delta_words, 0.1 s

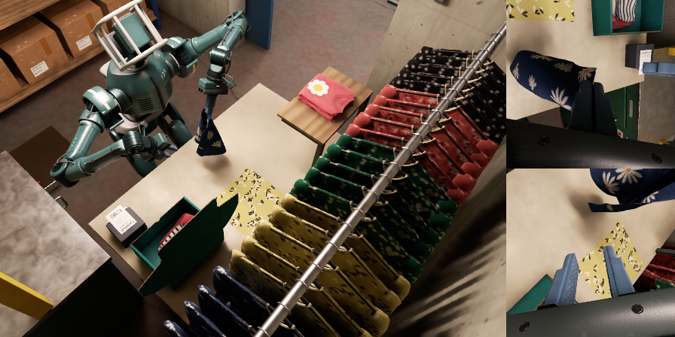R -287 1194 835, 43 81 39, 75 -56 34, 30. L -142 1110 978, -21 84 -49, -77 -45 -45, 2. Base. Camera 1501, 2 84 54, 100 -3 0

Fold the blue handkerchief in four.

R down 7 tipaway 4 cw 5 tipleft 2 L up 2 near 1 tipaway 2 ccw 7 tipleft 1 close 2
